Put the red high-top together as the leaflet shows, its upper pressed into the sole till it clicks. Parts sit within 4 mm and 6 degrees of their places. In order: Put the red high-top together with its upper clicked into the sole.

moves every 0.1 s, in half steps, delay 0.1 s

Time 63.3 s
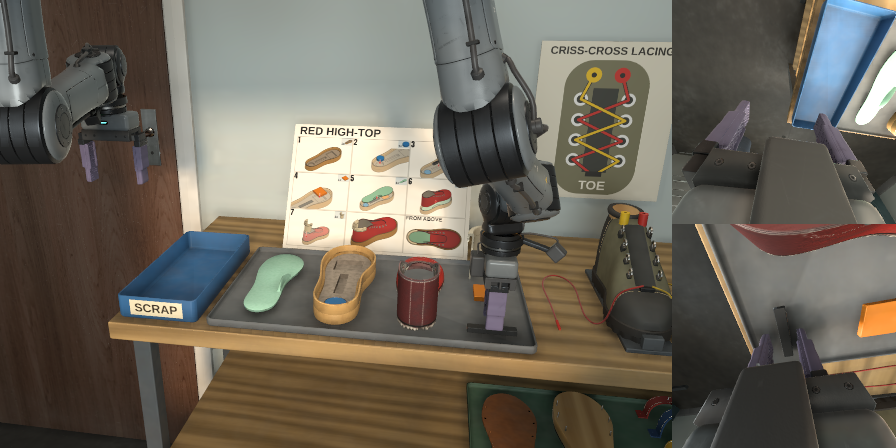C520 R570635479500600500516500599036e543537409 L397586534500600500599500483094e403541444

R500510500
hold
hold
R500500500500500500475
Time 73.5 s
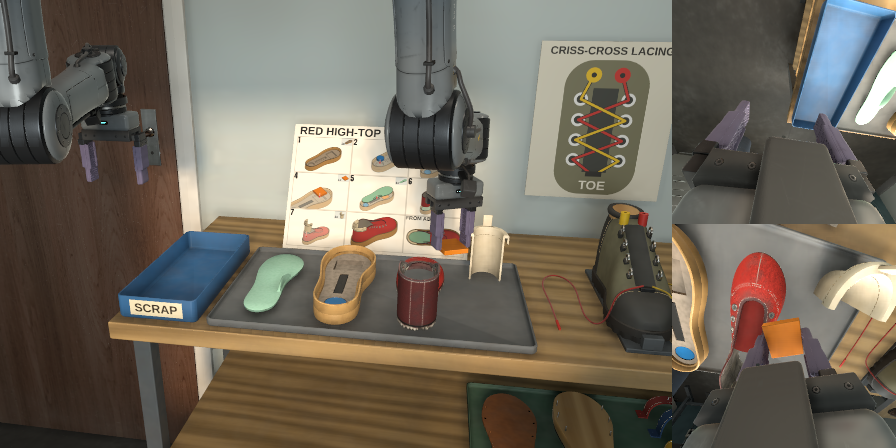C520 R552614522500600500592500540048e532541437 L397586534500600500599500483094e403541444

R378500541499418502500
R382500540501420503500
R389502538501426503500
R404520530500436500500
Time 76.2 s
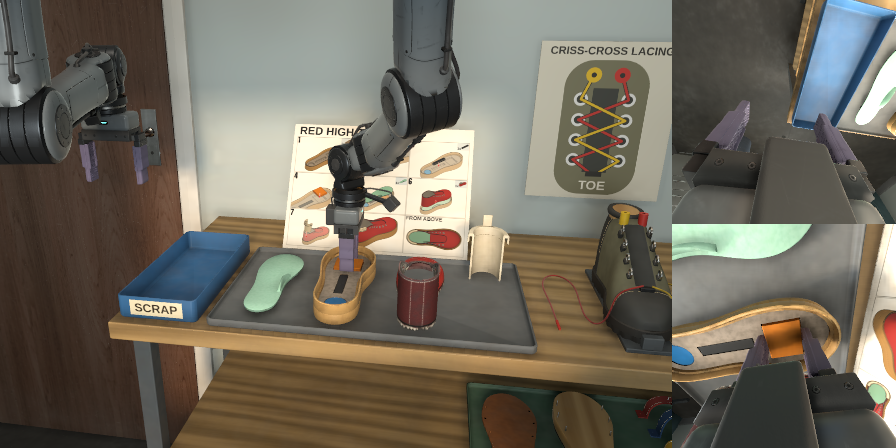C520 R510632536500600500517500599048e532535461 L397586534500600500599500483094e403541444

hold
R500490500
R500472500
R495458496500508500470
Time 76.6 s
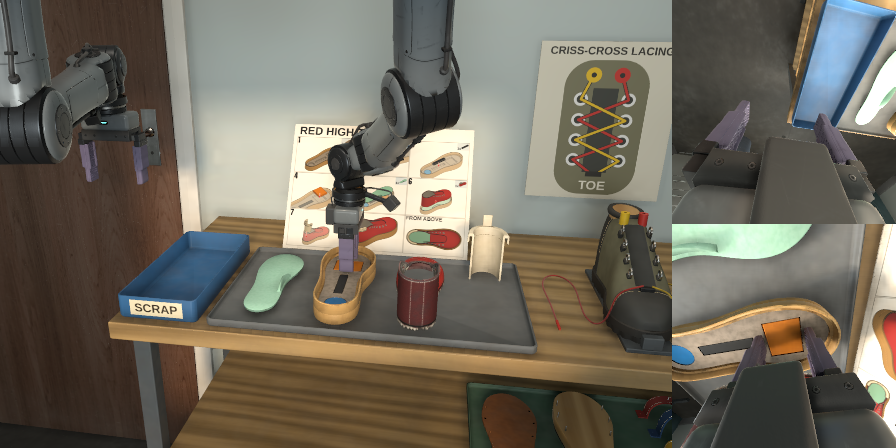C520 R509630536500600500516500599056e532535460 L397586534500600500599500483094e403541444

R487452494500518500500
R475464488500532500500
R464484482498550499500
R453498477498564499500
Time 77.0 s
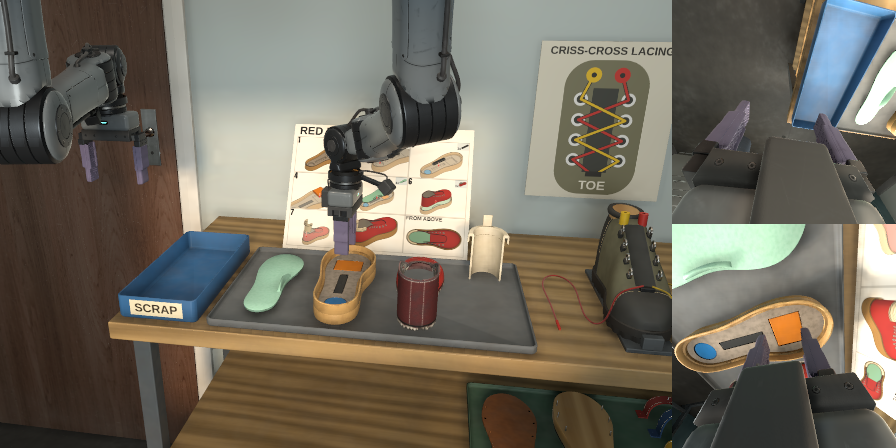C520 R506621534500600500535500594032e528538453 L397586534500600500599500483094e403541444

R445500474500576500500
R440500472500584500500
R436500471500588500500
R436500471501586498500
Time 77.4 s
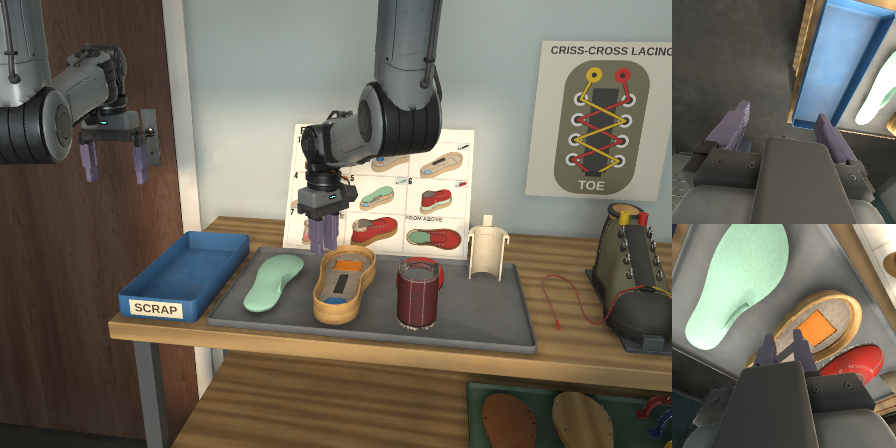C520 R493621528500600500582501557026e520540446 L397586534500600500599500483094e403541444

R440500470501582498500
R447500475500574500500
R454500479500564500500
R465500485500548500500
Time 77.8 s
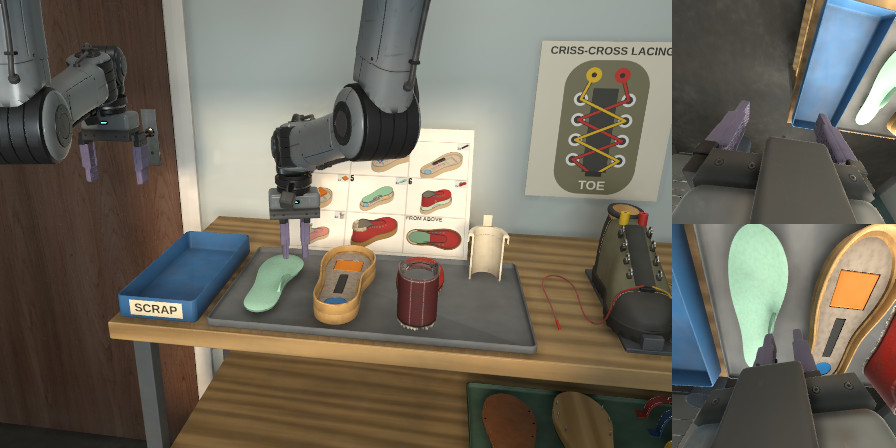C520 R480621523500600500600500500026e513539443 L397586534500600500599500483094e403541444

R478500489500532500500
R489500494500516500500
R494500498500506500500
hold
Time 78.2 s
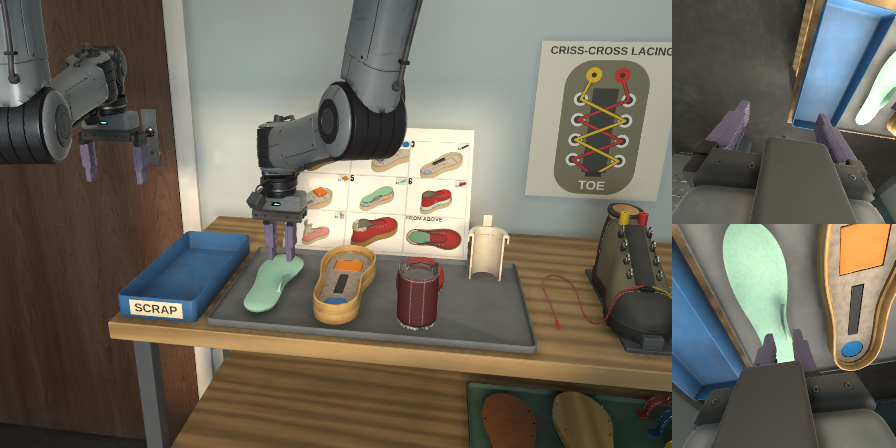C520 R476621520500600500598500479026e511539442 L397586534500600500599500483094e403541444

hold
hold
R502512501
R504524501
